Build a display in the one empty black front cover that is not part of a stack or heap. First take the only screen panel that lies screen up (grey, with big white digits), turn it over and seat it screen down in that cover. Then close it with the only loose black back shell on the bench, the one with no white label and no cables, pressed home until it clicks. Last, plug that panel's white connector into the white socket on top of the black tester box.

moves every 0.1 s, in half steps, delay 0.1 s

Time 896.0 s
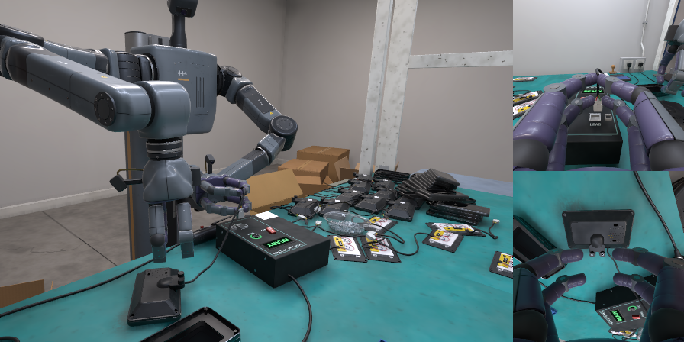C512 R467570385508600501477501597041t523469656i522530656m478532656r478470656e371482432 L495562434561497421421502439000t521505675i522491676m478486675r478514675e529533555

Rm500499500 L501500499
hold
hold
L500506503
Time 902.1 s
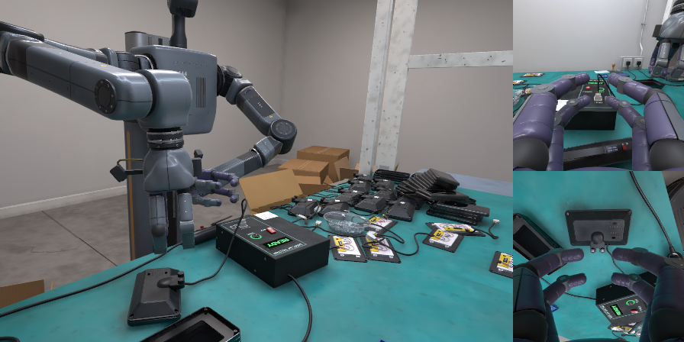C512 R468567384507600502477500597040t523470656i522530656m478530656r478470656e371481432 L485561448561498421421501438029t522524676i522476676m478477676r478524676e529536559

hold
hold
hold
hold
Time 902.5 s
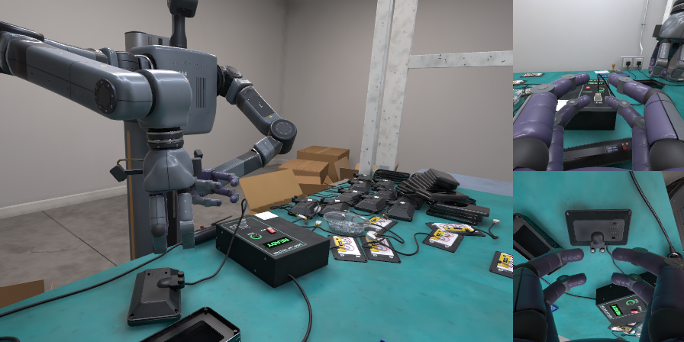C512 R468567384507600502477500597040t523470656i522530656m478530656r478470656e371481432 L485561448562498421421501438029t522524676i522476676m478477676r478523676e529536559

hold
hold
hold
hold
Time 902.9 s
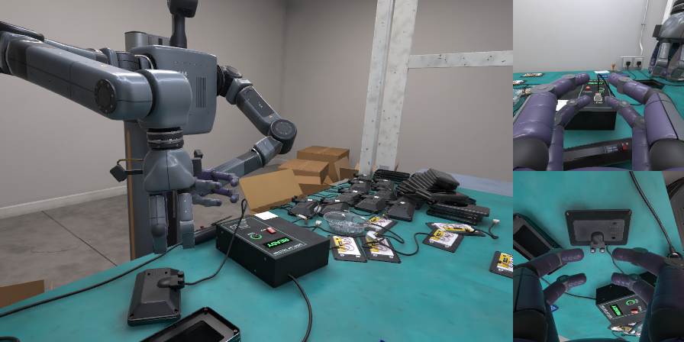C512 R468567384507600502477500597040t523470656i522530656m478530656r478470656e371481432 L485561448562498421421501438029t522524676i522476676m478477676r478523676e529536559

done
